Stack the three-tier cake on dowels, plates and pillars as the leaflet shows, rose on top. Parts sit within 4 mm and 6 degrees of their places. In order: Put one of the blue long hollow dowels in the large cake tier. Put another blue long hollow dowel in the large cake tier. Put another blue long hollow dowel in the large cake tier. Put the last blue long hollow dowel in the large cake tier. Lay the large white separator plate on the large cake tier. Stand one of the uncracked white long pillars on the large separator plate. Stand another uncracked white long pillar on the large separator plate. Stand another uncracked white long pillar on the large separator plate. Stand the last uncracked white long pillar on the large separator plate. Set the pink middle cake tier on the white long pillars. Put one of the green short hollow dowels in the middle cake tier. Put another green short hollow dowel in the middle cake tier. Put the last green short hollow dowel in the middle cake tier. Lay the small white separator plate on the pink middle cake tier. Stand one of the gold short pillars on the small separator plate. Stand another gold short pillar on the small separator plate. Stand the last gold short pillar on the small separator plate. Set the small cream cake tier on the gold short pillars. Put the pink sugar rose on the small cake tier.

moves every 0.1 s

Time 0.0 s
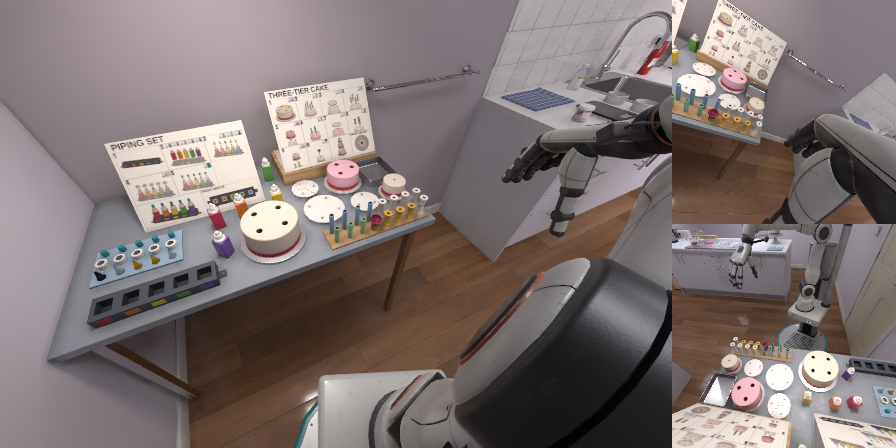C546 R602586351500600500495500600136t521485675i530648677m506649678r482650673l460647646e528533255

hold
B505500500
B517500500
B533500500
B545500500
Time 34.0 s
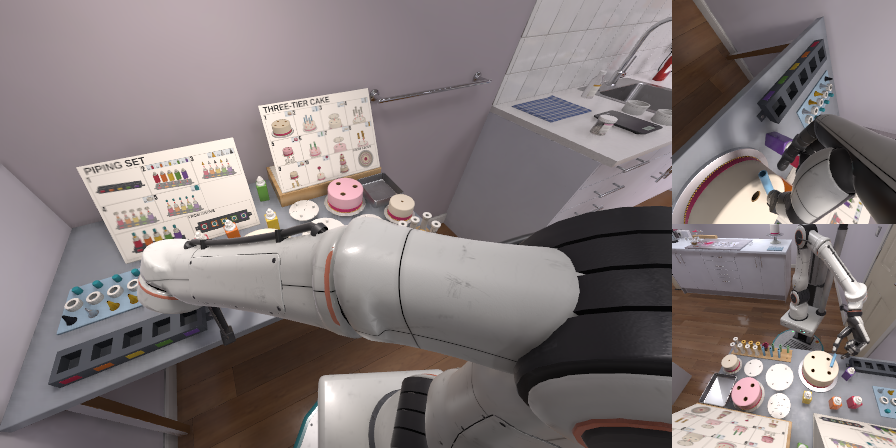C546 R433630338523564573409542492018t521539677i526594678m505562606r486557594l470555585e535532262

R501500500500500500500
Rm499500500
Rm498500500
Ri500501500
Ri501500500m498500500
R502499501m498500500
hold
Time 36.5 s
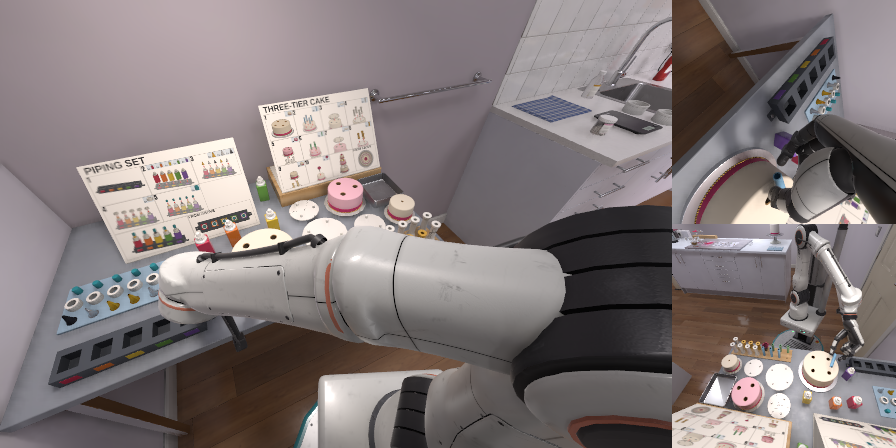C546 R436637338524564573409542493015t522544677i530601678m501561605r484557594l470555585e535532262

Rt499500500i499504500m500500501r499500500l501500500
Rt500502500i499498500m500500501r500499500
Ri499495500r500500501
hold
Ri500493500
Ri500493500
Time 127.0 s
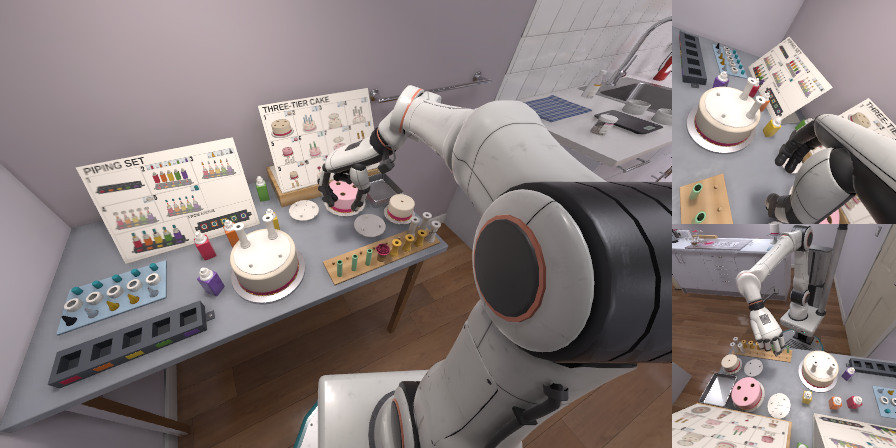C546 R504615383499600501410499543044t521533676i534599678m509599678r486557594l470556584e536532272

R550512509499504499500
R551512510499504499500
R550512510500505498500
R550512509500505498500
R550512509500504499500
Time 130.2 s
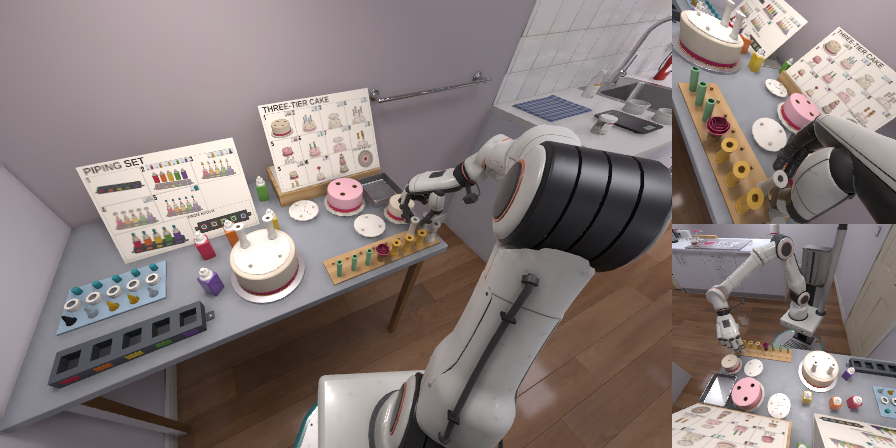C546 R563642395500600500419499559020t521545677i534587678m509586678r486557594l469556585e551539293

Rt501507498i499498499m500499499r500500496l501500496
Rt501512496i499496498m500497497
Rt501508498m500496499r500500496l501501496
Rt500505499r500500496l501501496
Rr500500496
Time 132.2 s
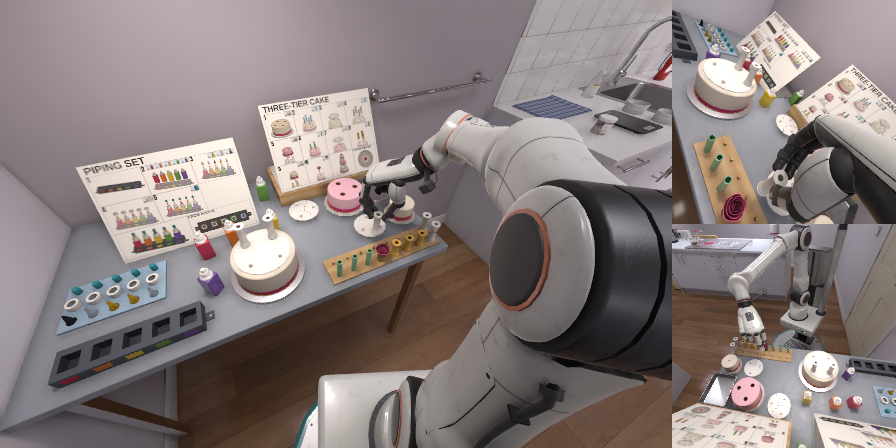C546 R527624380500600501416500555017t521547676i534586678m509586677r485561579l469559572e537532269

R451490480
R452491480500498501500
R452491480500498501500
R452491480500498501500
R452491480500497502500
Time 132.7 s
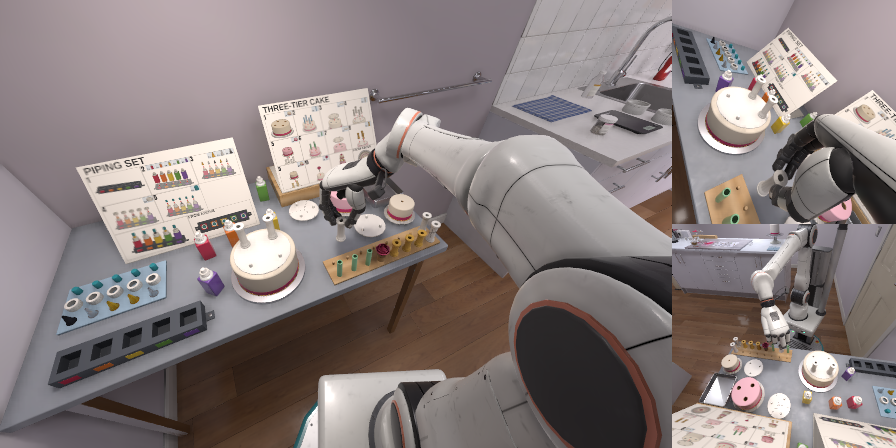C546 R503619371501600501415500552017t521547676i534586678m509586677r485561579l469559572e536532257

R452491480
R452490480500498501500
R452490480500498501500
R452491480500498502500
R451491480500498502500
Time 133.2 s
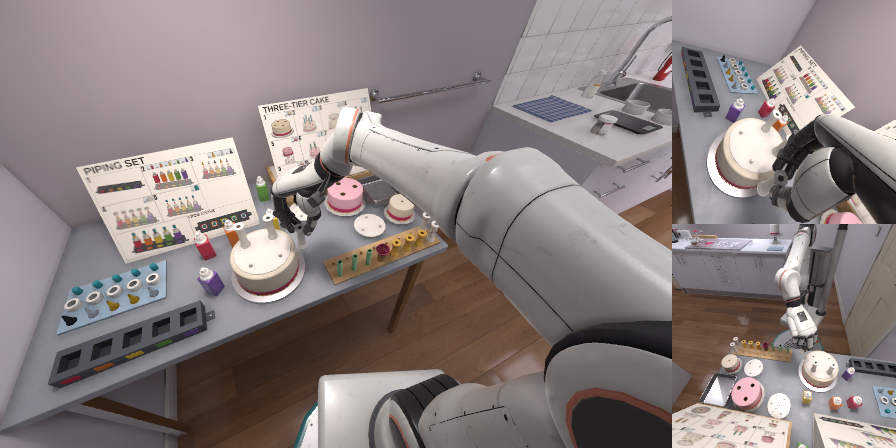C546 R473614359501600500412500548017t521547676i534586678m509586677r485561579l469559572e539532252

R452490480500498502500
R452491480500497502500
R452494481
R457500483500498501500
R470508487
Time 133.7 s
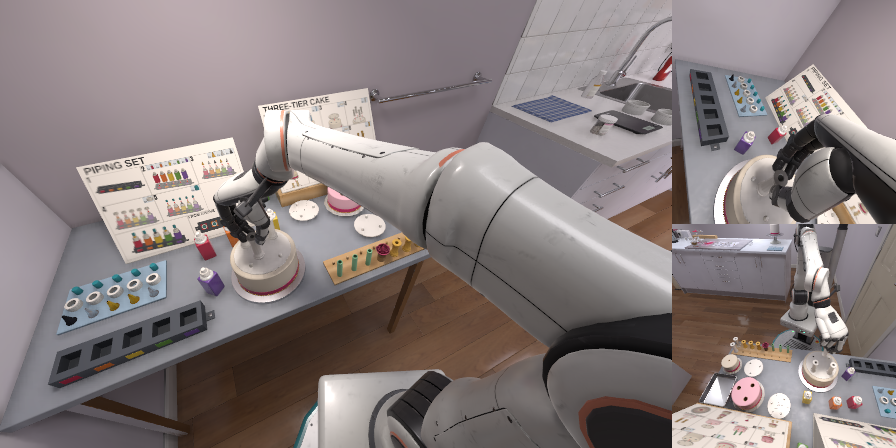C546 R448612349501600500411501545017t522547676i534586678m509586677r485561579l469559572e539532256

R483509493500499502500
R494505498
hold
hold
hold
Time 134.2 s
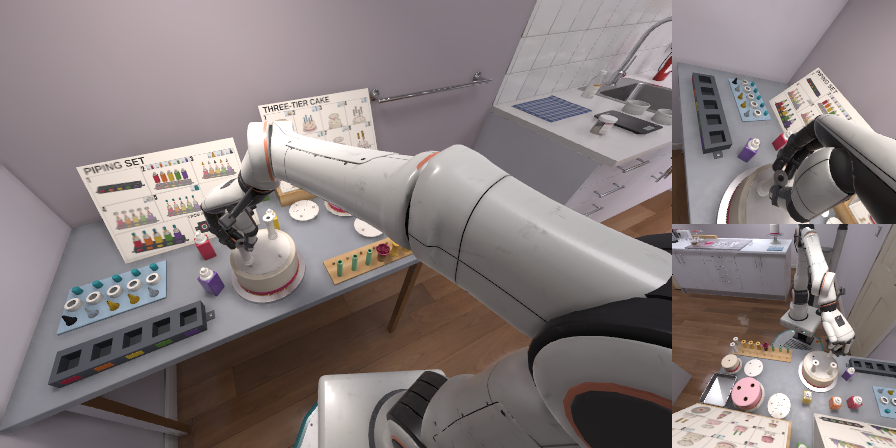C546 R443614347500600500410499544017t521547676i534586678m509586677r485561579l469559572e539532258

hold
hold
R502499501
hold
R502499500
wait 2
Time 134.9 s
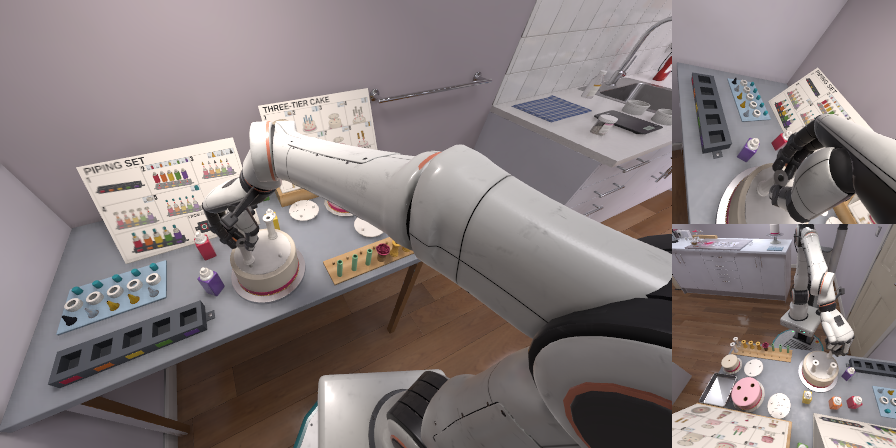C546 R443614347499600500410499544017t521547676i534586678m509586677r485561579l469559572e539532258

R501501500499500499500
R501504501497500499500
R501506501
R501507500
R501507499
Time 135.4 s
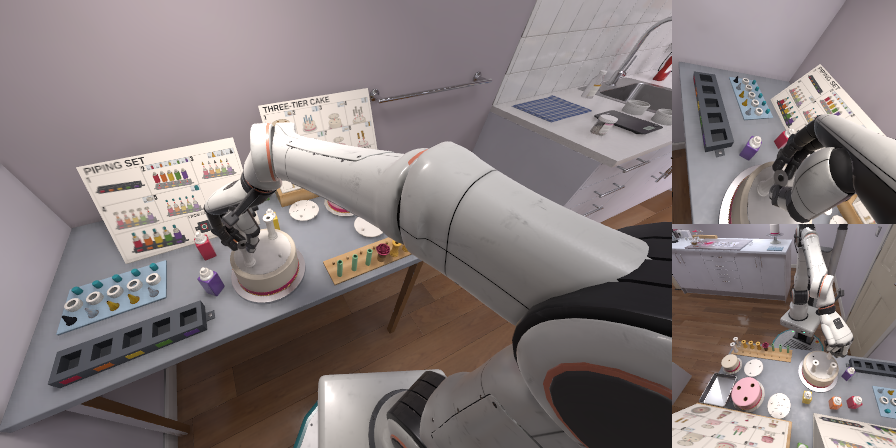C546 R443617348500600498410501544017t521547676i534586678m509586677r485561579l469559572e537532259

R501507499t501508498i499495499m500497499
R501504500t500503500i500498500m500499500
R501502500t500499500i500501500m500501500
Rt500499500m500501500
Rt500498500i500502500m500502500
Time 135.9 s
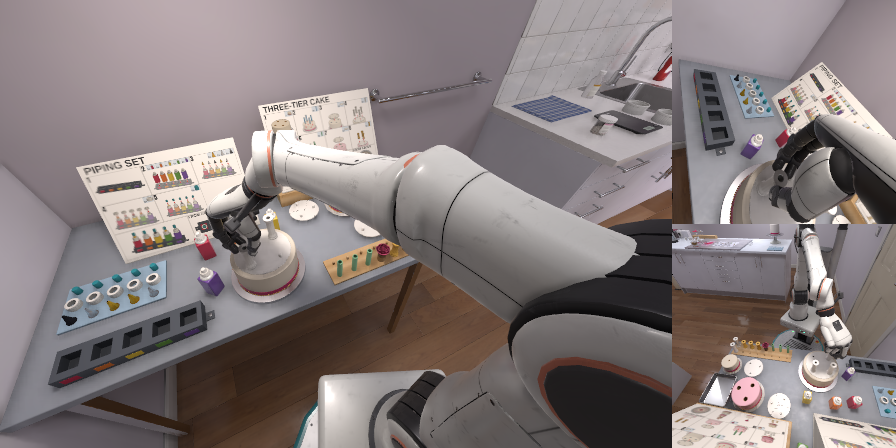C546 R443619348500600498410501544020t521545676i534588678m509587678r485561579l469559572e537532260

Rt500498500i500503500m500503500
Rt500494500i500507500m500507500r500499502l500499502
Rt500490500i500511500m500511500
Rr500497508l501497507
Rt500494500r500498505l501499504
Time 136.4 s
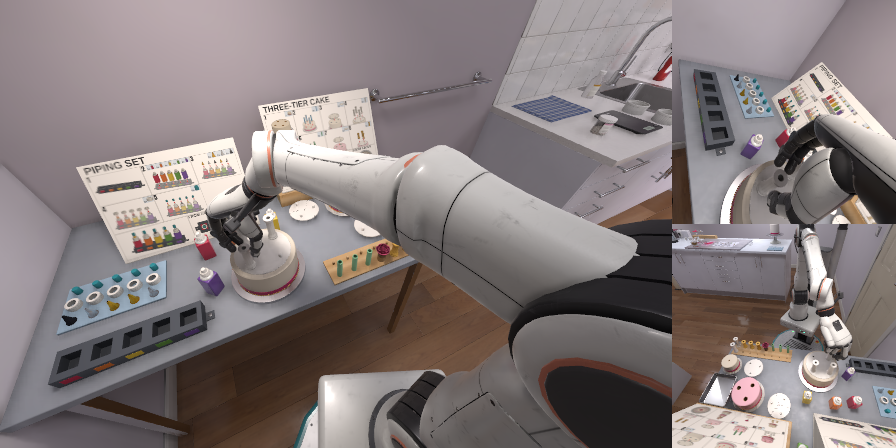C546 R443619348500600498410501544040t521536676i534598678m509598678r485559582l468558575e537532260

Rr501496506l501498508
R502494500i499500500r500499507l501499506
R503482500
R511473504500499500500r500501505
R526472510500498500500l501500501
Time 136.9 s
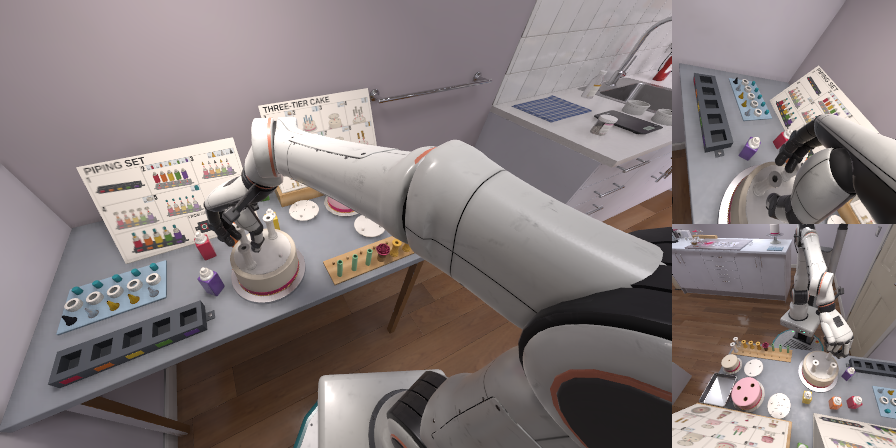C546 R445612348500600498410501543044t521534676i533600678m509599678r486557593l469556584e538532258

R540479516500497500500
R547489519500497500500
R550500520499496499500
R551507520499496499500
R550510520500496499500
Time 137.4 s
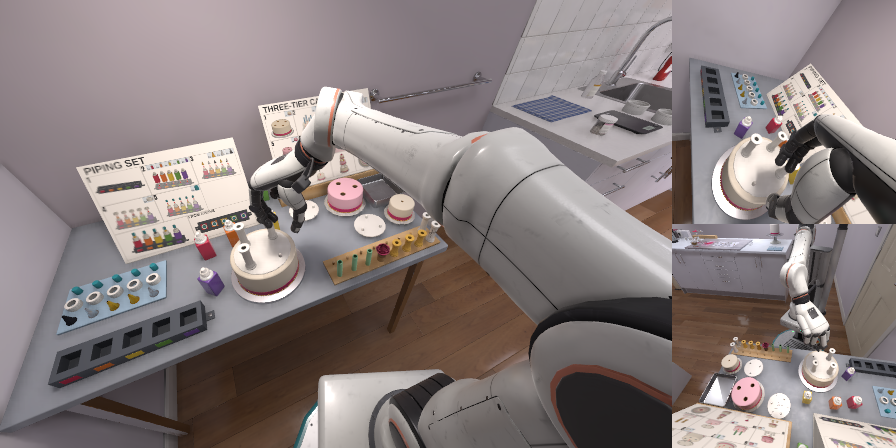C546 R469608358499600498407500537044t521534676i533600678m509599678r486557594l470556584e538532255

R550510520500496499500
R550510520500496498500
R551510520500497498500
R551510520500497499500
R551510520500496499500
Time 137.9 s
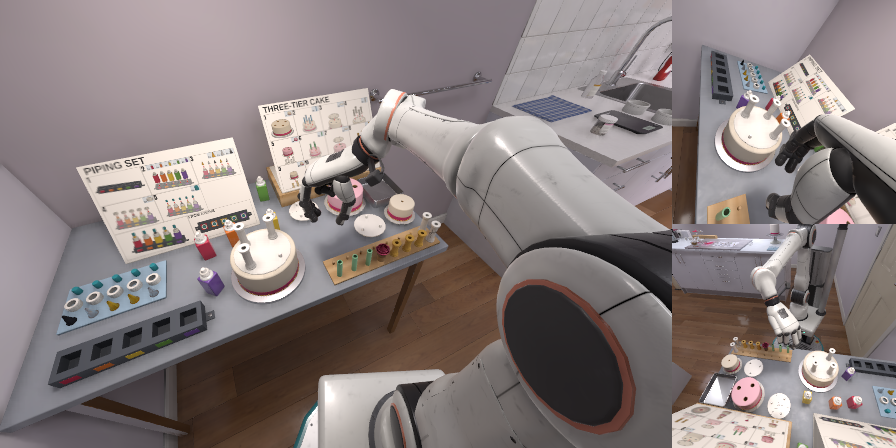C546 R496613368499600499405499531044t521534676i533600678m509599678r486557594l470556584e536532262

R550511520499496498500
R550511520499496498500
R550510520500496499500
R550510520500496499500
R550510520500496499500
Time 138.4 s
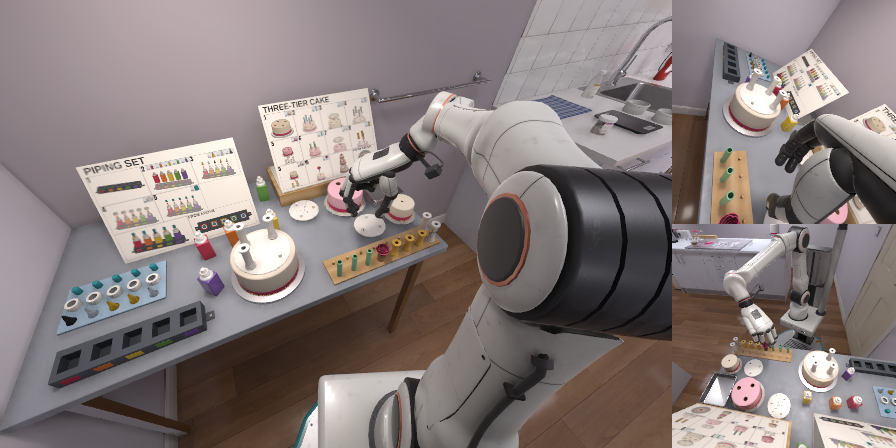C546 R523618379499600500403499524044t521534676i533600678m509599678r486557594l470556584e539533278

R550511519500497499500
R550511519500497498500
R550510520500496498500
R550510520500496499500
R550510519500496499500
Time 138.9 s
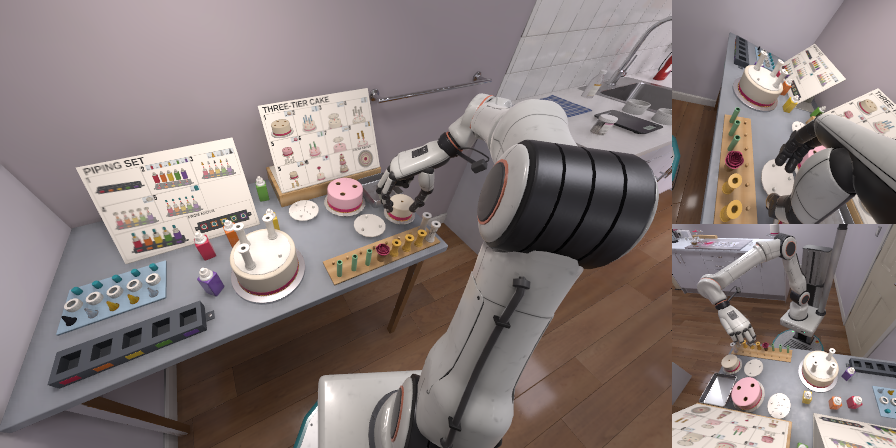C546 R549624390499600500401499517044t521534676i533600678m509599678r486557594l470556584e548540295

R550512519501496499500
R548514519501496499500
R541516516500497499500
R530518511500498499500
R517516506
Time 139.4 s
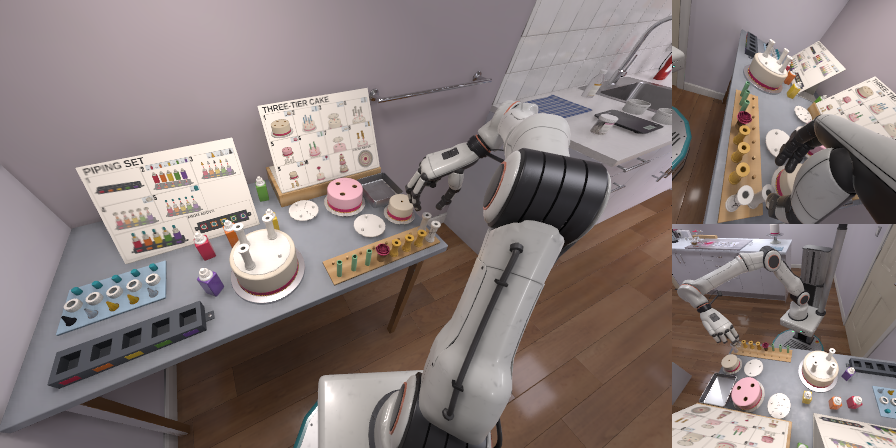C546 R571630398499600500401499511044t521534676i533599678m509599678r486557594l470556584e560551310

R506509502
R501502500
hold
hold
hold
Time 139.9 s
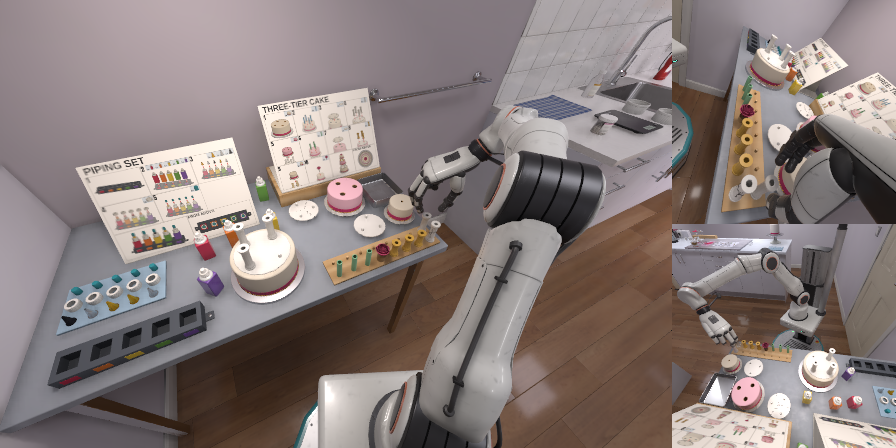C546 R574634400500600500401500511044t521534676i533599678m509599678r486557594l470556584e561552311

hold
R499499498
hold
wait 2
R499505499t500504500i500496500m500496500
R499512500500499500500t501503500i500498500m500499500r500500499
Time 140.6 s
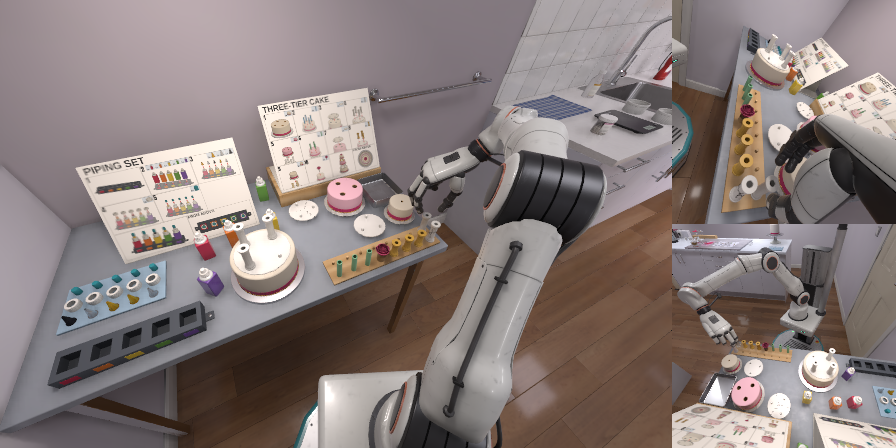C546 R574635399500600500401500511043t521534676i533599678m509598678r486557594l470556584e561552311

R499517500t500501500i500498500m500499500r499500500
R499516499t500501500i500499500m500499500
R499511498t500504499i500496499m500497499r500500498l500500499
R499504499t500504500i500495500m500495500r501500500l500500501
R500501499t500508500i500490500m500491500
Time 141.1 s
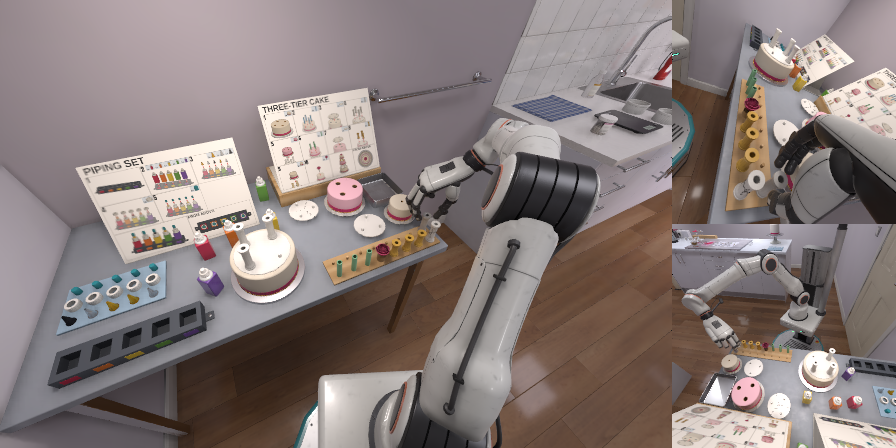C546 R573642400500600500400500510033t521539676i533594678m509595677r486557593l470556584e561553312

Rt500509501i500489501m500489501r500500501l500500501
R500499499t500509500i500495500m500495500
Rt500503500i500494499m500495500
Rt500502499i500497499m500498499l501500499
Rt500506498i499494498m499495498r500501497l501500497
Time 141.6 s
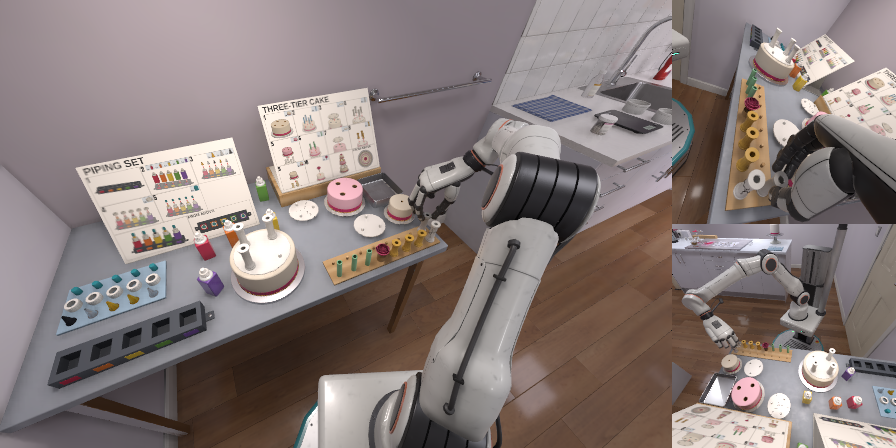C546 R573642400500600500400500510019t521544677i534585678m509586678r486557594l470556585e561553312

Rt501513496i499494498m499495497r500500496l501501496
Rr500500496
Rt501513496i499494498m500495498r500500496l501501496
Rt501512497m500494498r500500496
Rr500500496l501501497
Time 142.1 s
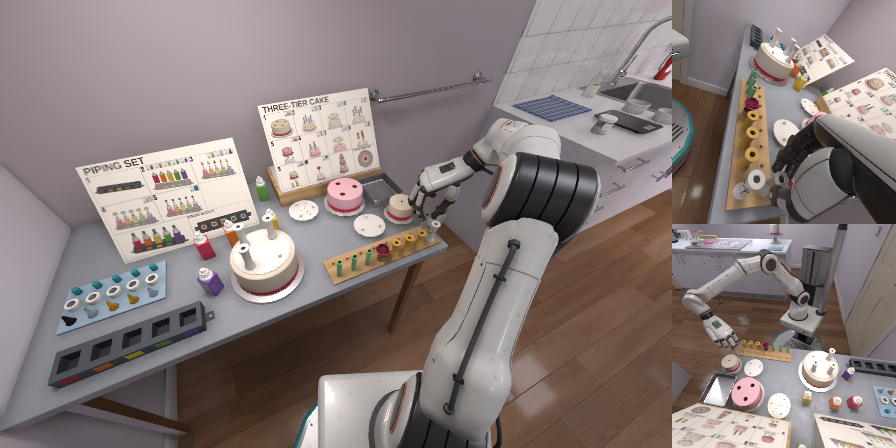C546 R573642400500600500400500510017t522546676i534584678m509586677r486557588l470557580e561553312

Rr500501496l500501497
hold
R500498499r499501496l500501497
R499494499
R498485498r499501497l500501497
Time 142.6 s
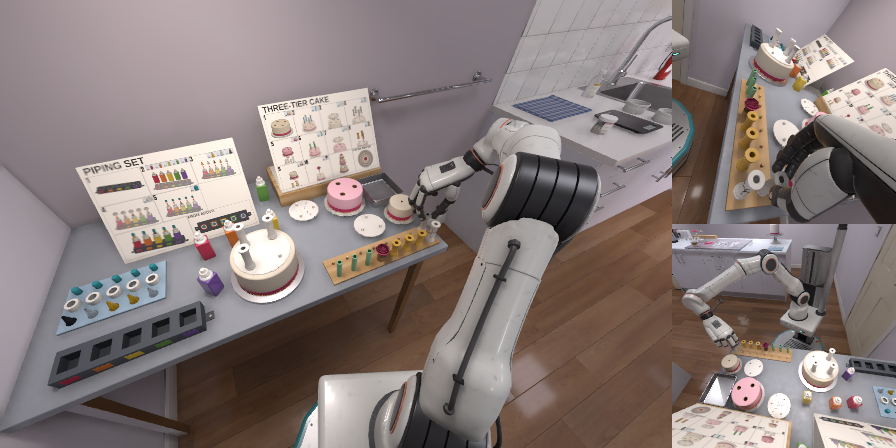C546 R573641400500600500400500510017t522546676i534584678m509585677r486558582l469559575e561553312

R493477497
R477475491r500502498
R461479484
R453483480
R451486479t500512497r499502499l500500499
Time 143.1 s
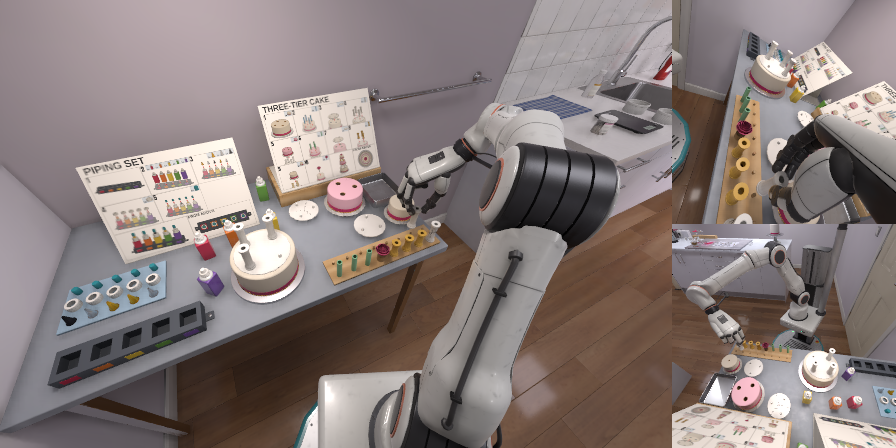C546 R559630394500600501401500510017t522546676i534583678m509585677r486560580l469559573e553544303

R451488479
R451489480
R451489480
R451488479
R451488479
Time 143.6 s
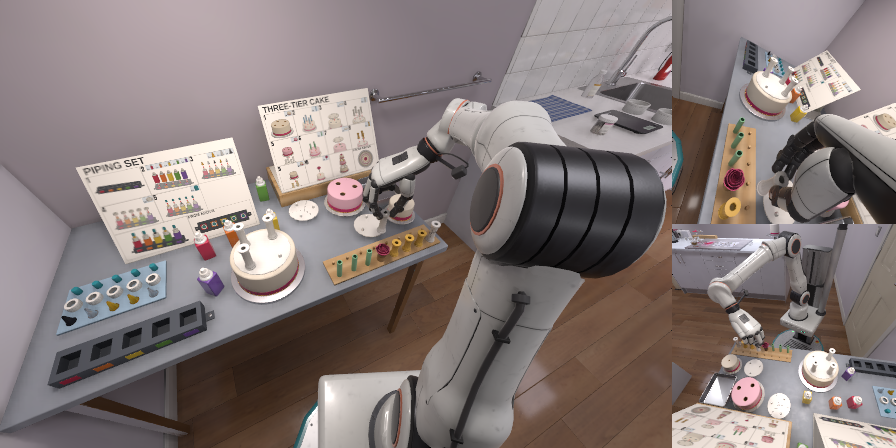C546 R532625383501600500401501510017t521546676i534583678m509585677r485561579l468559572e542536288

R452488480
R451488480
R452488479
R452489479
R451488480
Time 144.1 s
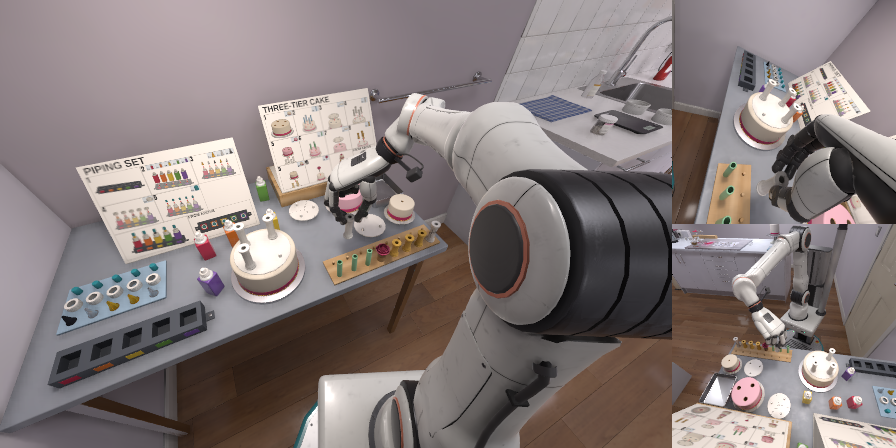C546 R505619373501600500400501510017t521546676i534583678m509585677r485561579l468559572e536533274

R451488480
R451488479
R452489480
R452489480
R452490480
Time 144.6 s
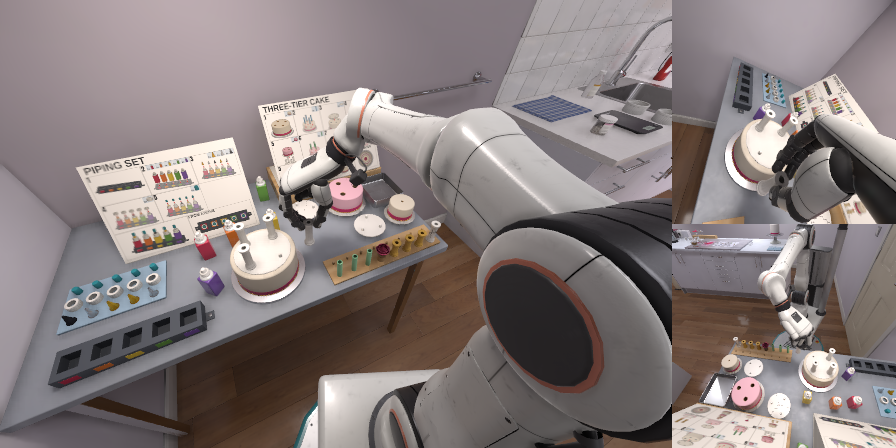C546 R478613362501600500400501510017t521546676i534583678m509585677r485561579l468559572e535532265

R453493481
R463501485
R476508490
R489507495
R497502499
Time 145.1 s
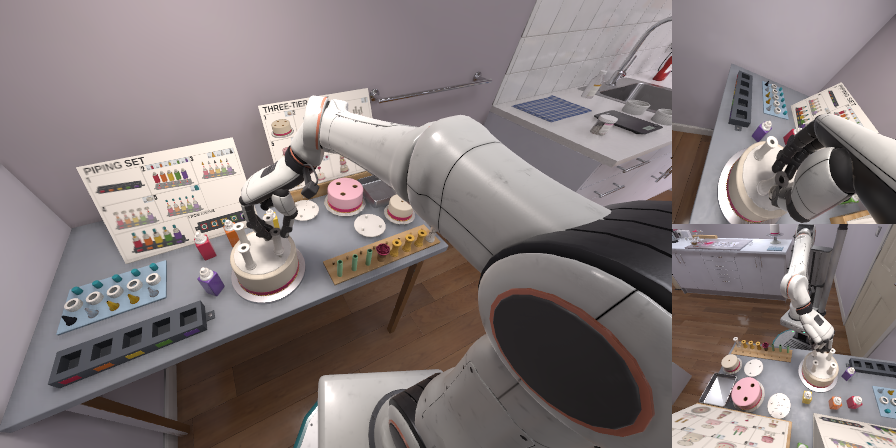C546 R461614355501600500400501510017t521546676i534583678m509585677r485561579l468559572e534532264

hold
hold
R501500500500500501500
hold
R501500499501500499500
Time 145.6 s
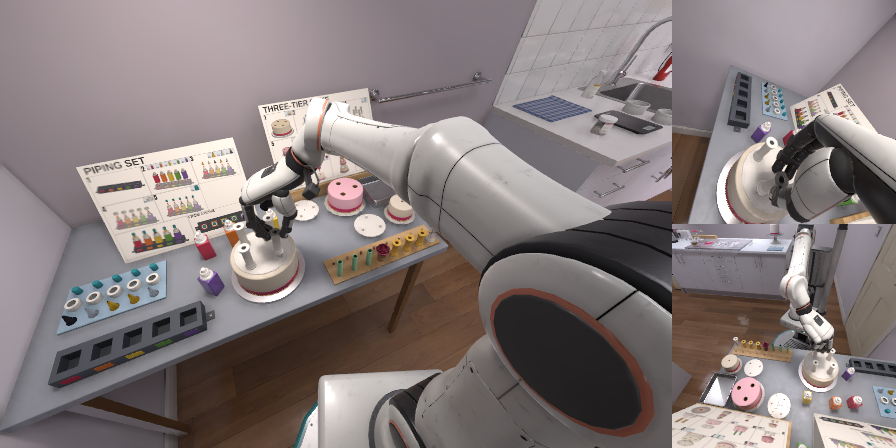C546 R461614355499600500400499510017t521546676i534583678m509585677r485561579l468559572e534532264

R500502498502500497500
R499504498502500496500
R500506499
R501507500
R501508500
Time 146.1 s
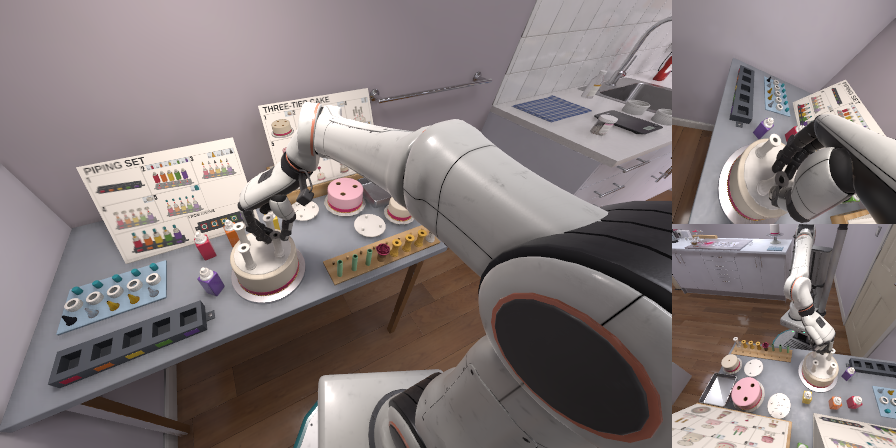C546 R461617355504600502401504510017t521546676i534583678m509585677r485561579l468559572e534532264

R501506500t500506498i499497499m500497499
Rt500501500i500499500m500499500
R501500499t500499500i500501500m500501500
Rt500499500i500502500m500502500
Rt500498500i500503500m500503500
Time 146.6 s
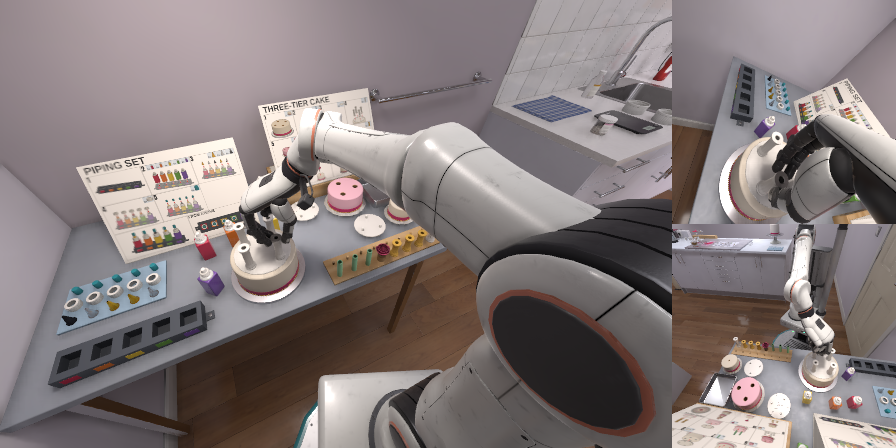C546 R461619355504600502401504510020t521544677i534585678m509587678r485561579l468559572e534532264

Rt500497500i500503500m500503500
Rt500492500i500511500m500509500r500498505l501498504
Rt500491500i500513500m500511500
Rr500497510l501497508
R502500500r500499506l500499505
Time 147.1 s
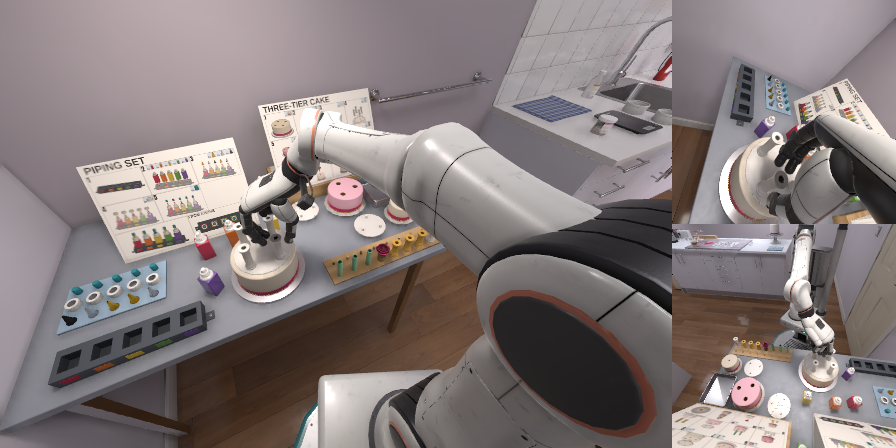C546 R461619355504600502401504510042t521535677i534598678m509598678r485559585l469557577e534532264

Ri500501500r500500505l501499503
R502499500r500500503l501500502
Rr500500503l501500502
Rr500500503l501500502
R501498500r500500502l500500503
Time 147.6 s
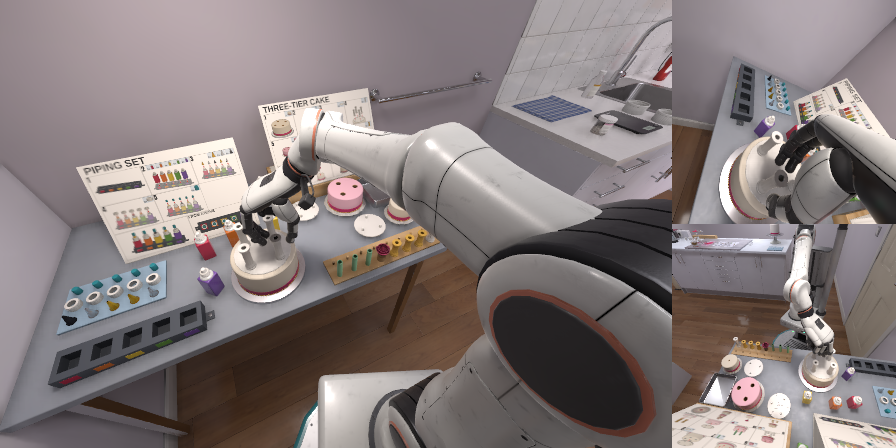C546 R461619355504600502401504510044t521534677i534600678m509599678r486558592l470556582e534532264

R501487500r500499502
R503476504l501500502
R511474518
R519480533500499501500t500497500i500503500m500503500
R523493542499499502500t500492500i500508500m500508500
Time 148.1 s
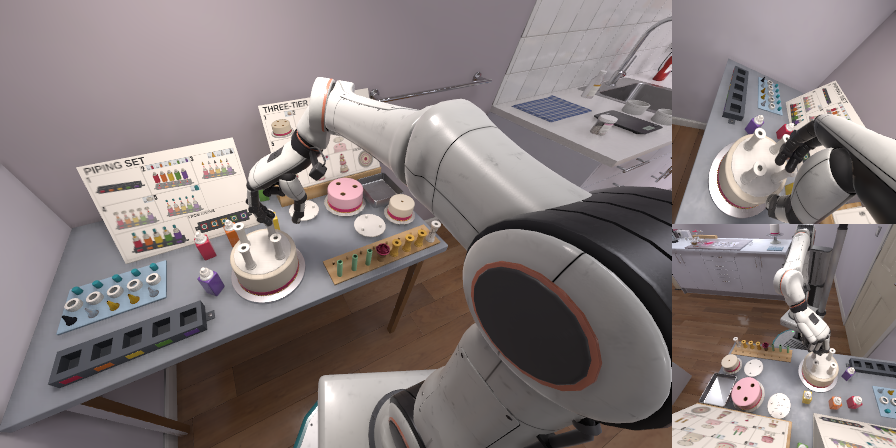C546 R466608365502600503400502509047t521532677i534601678m509601678r486557594l470556585e533532268

R526504545499499502500t500486500i500513500m500513500
R526512546499499501500t501483500i500516500m500516500
R525515546500499501500t500482500i500517500m500518500
R525516544500499501500t500482500i500518500m500518500
R526516545501499502500t500482500i500518500m500518500
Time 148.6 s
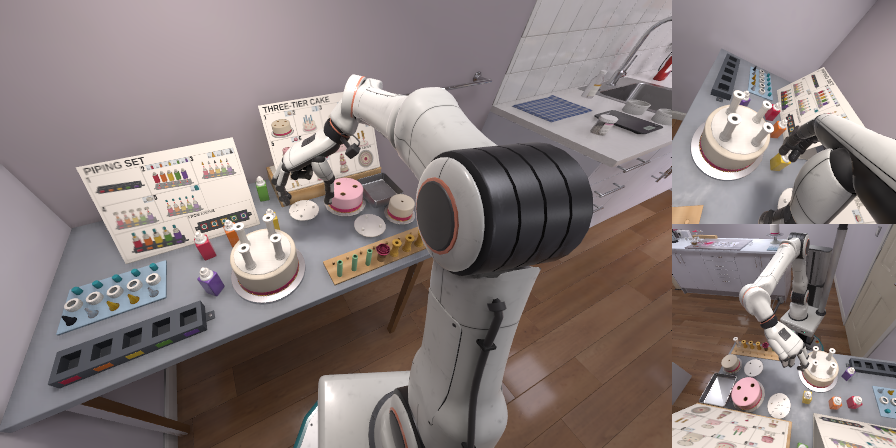C546 R480615390499600501400499507098t521507677i534627678m509627678r486557594l470556585e531537289

R525515544501499502500t500482500i500518500m500517500
R525515544500499501500t500483499i500517499m500517499
R524515544500499501500t500486498i500512499m500514500
R524515543501499502500i500507499
R525515544501499502500
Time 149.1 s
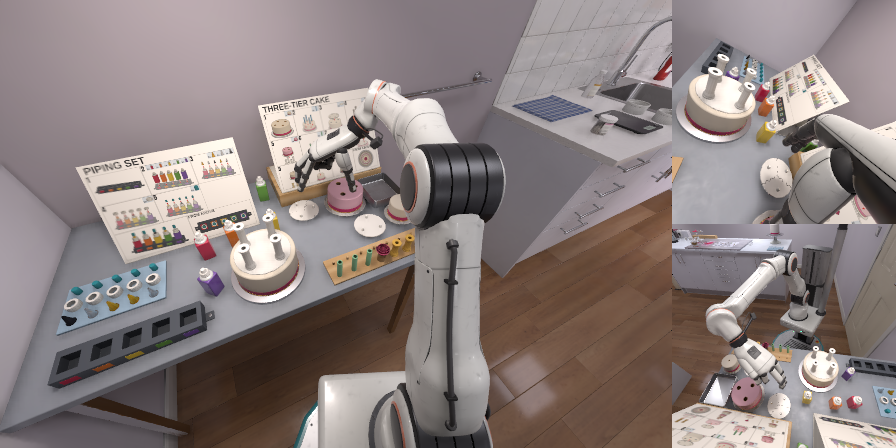C546 R493624414495600500400495504136t521485675i534649677m509649678r486557594l470556585e533549313

R525515543501499501500
R523518542501499501500
R521518538501499501500
R517520530501499501500
R511520519
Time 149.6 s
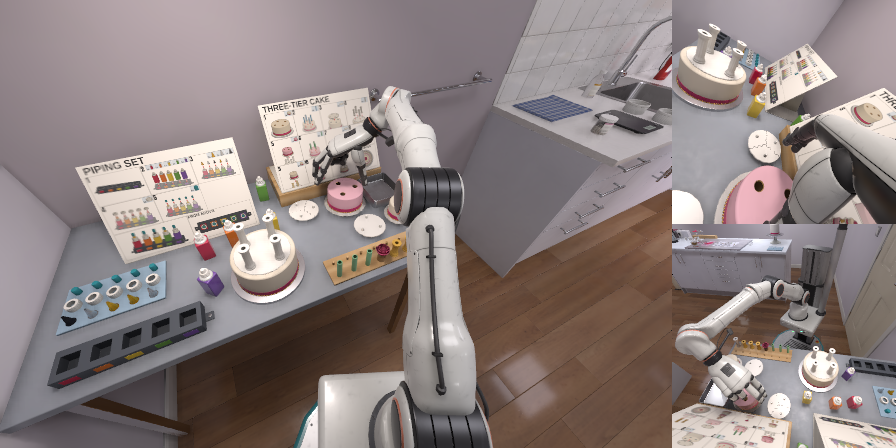C546 R504634434493600499400493502136t521484675i534649677m509649678r486557594l470556585e538571335

R505514509
R502504503
hold
hold
hold
hold
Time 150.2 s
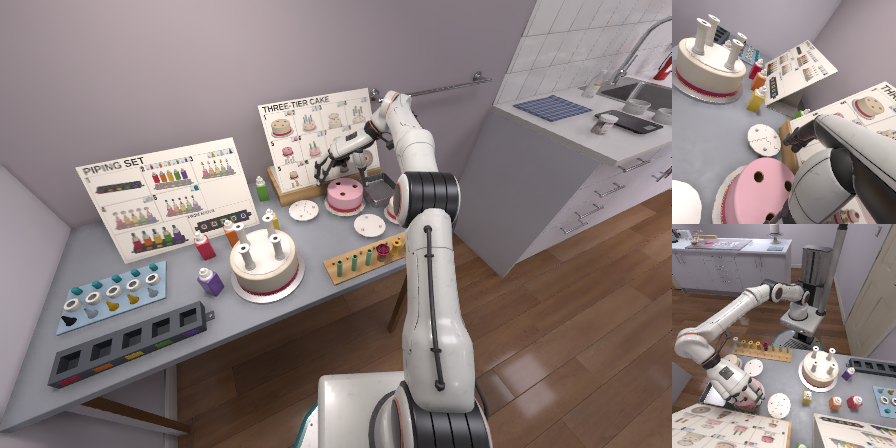C546 R505636436493600500400493502136t521484675i534649677m509649678r486557594l470556585e538575337

hold
R499499499
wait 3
Ri499501500
Rt501493497i499510495m500505497r500500504
Rt498481491i498520489m499517489r498509532l501498516
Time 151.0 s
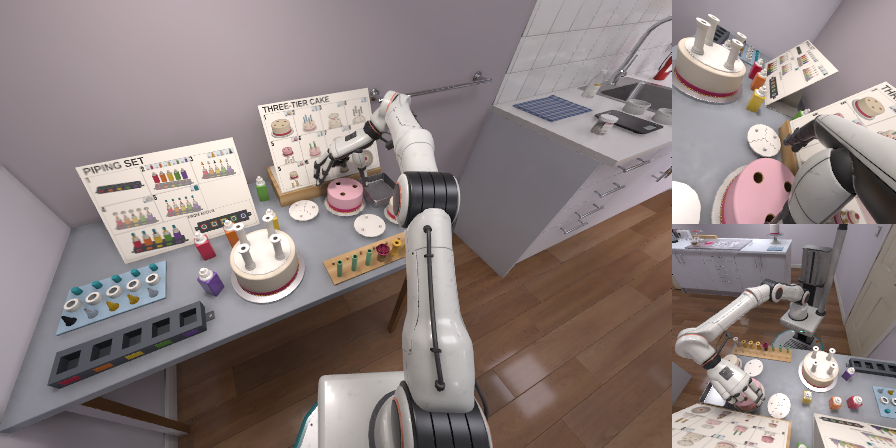C546 R504636436493600501400493502136t522481674i533651676m509652677r486557596l470556585e538575337

Rt498471482i497531477m498529480r494553562l496519551
Rt499472480i497530476m497527479r494607552l489575560
Rt499482483i498518479m498520481r499611520l485622515
Rt502492490m499509489l486601484
Rt501497495i500503495m500505494r503526489l495552469
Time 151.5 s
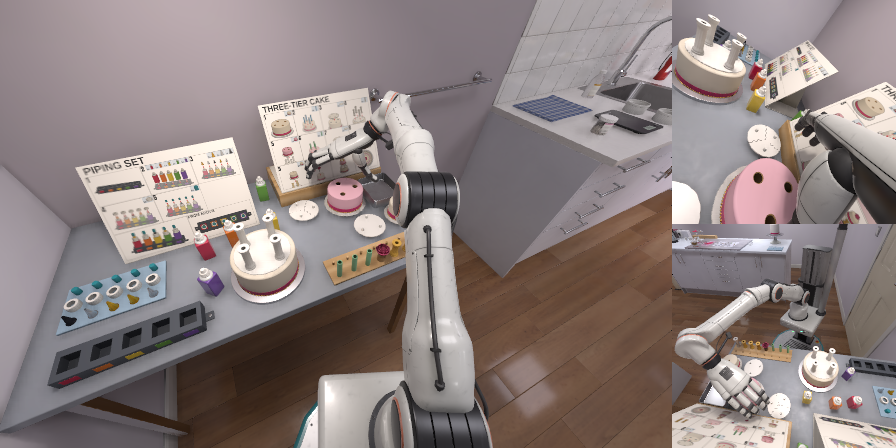C546 R504636436493600500400493502136t521448650i530684649m506684650r482675650l454672625e538575337

Rr500513492l500513486
R501500499t500505503i500494506m500495506r500501503l505497504
R501504498t500509508i500488512m500488512r500493510l505491510
R501509498t500512512i500487513m500487513l504489512
R501513498t500512511i500487512m500487512r500488511l502489510
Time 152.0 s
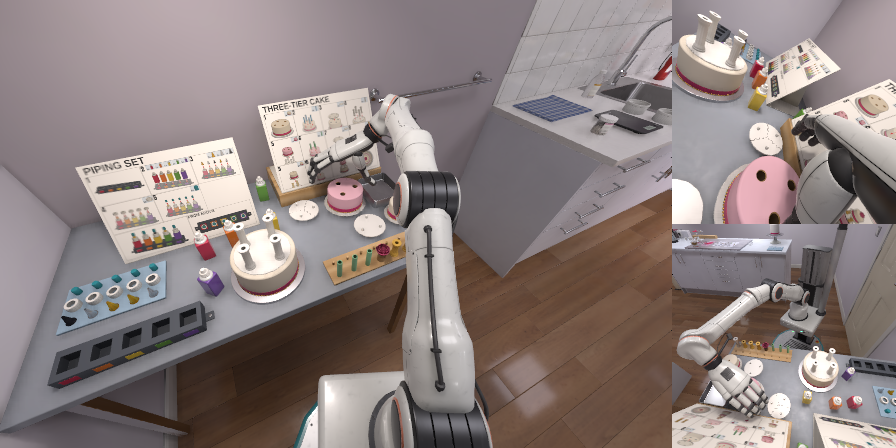C546 R505639436493600500400493502136t521458659i530673660m506674661r483673656l459668629e538575337

R501514499t501511507i500494505m500493506r500494505l501493507
R500514499t501509505i500494505m500494505r500494504l501498502
R500512499t500507504i500492506m500492506r500492506l500496504
R500508499i500489508m500489508r500490507l500494505
Rt500503502i500493504m500494504r500496504l500494505
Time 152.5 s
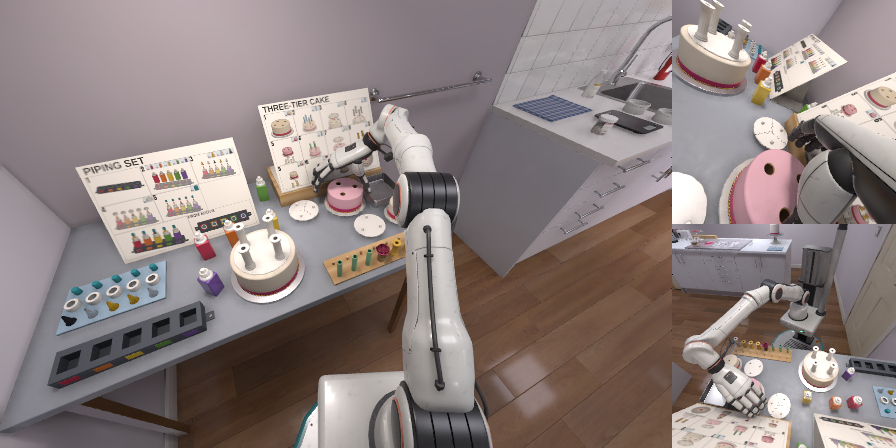C546 R505646436493600500400493502136t521471667i530659671m506660672r483660666l460659638e538575337

Rt500502502i500495503m500495503r500496503l500495504
R501499499t500502501i500497502m500497502r500496502l500495503
Ri500496503m500495503r500494503l500494504
Rt500504502i500494503m500494503r500494503l500494504
Rt500505503i500494503m500494503l500495503
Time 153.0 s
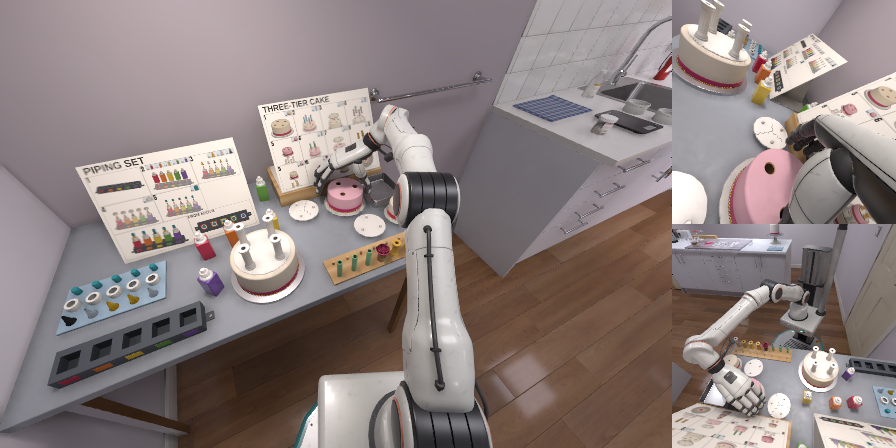C546 R505646436493600501400493502136t521475670i530653675m506653676r483654670l460650644e538575337

Ri500494503m500495502r499496503l500495503
Rt500505503m500495501r499496502
Rt500504503i500496502m499495501r500496501
Rt500505503i500496502r500495500
Rt500501500m500494501r500494500
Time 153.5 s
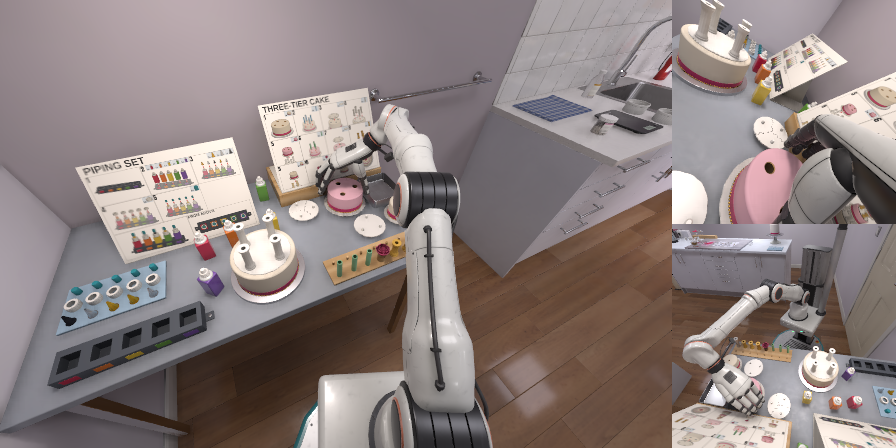C546 R505646436493600501400493502136t521478673i529645678m505646678r482647672l460646646e538575337

R499500499500500501500i500495500m500495500r500494500
R499500499i500495500r500494500
Ri500495500m500496500r500494500l500504498
Ri500495500m500495500r500494500
Ri500495500m500495500r500494500
